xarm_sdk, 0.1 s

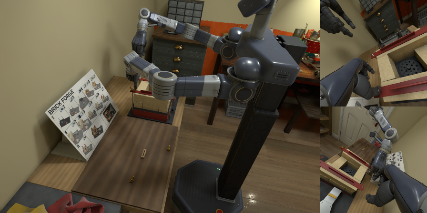R 591 -189 312, -6 0 -100, 0 100 0, 29, tips 15 17 124, 15 77 126, 6 44 74, -10 41 66, -21 39 60. L 586 -40 190, 0 0 -100, -25 97 0, 24, tips 16 -21 124, 15 -77 125, 6 -43 74, -10 -40 66, -21 -39 59. Base. Camera 279 982 832, 12 -80 -59, -98 -20 8
right.set_servo_cartesian([591.0, -188.7, 312.3, 179.8, -3.3, 179.9])
right.set_gripper_position(254)
right.move_thumb(14.6, 16.6, 124.5)
right.move_index(14.8, 77.1, 125.7)
right.move_middle(6.5, 43.5, 74.2)
right.move_ring(-10.0, 40.5, 66.1)
right.move_little(-21.3, 39.3, 59.8)
left.set_servo_cartesian([586.4, -40.5, 190.4, -179.9, 0.1, -165.3])
left.set_gripper_position(216)
left.move_thumb(15.6, -20.7, 124.3)
left.move_index(14.9, -77.0, 125.2)
left.move_middle(6.2, -43.2, 74.2)
left.move_ring(-9.6, -40.0, 65.6)
left.move_little(-21.0, -39.1, 59.5)
base.move(0.0, 0.0, 0.0)

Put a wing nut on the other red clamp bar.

right.set_servo_cartesian([591.1, -187.7, 312.4, 179.9, -3.3, 179.9])
right.set_gripper_position(249)
right.move_thumb(14.2, 17.4, 124.1)
right.move_index(14.8, 77.0, 125.7)
right.move_middle(6.5, 43.5, 73.9)
right.move_ring(-10.0, 40.6, 66.1)
right.move_little(-20.5, 38.6, 59.1)
left.set_servo_cartesian([586.6, -35.0, 188.2, -180.2, 0.1, -165.2])
left.set_gripper_position(398)
left.move_thumb(14.2, -0.6, 124.0)
left.move_index(15.0, -77.7, 125.3)
left.move_middle(6.3, -43.3, 73.7)
left.move_little(-20.7, -39.1, 59.6)
base.move(0.0, 0.1, 0.0)
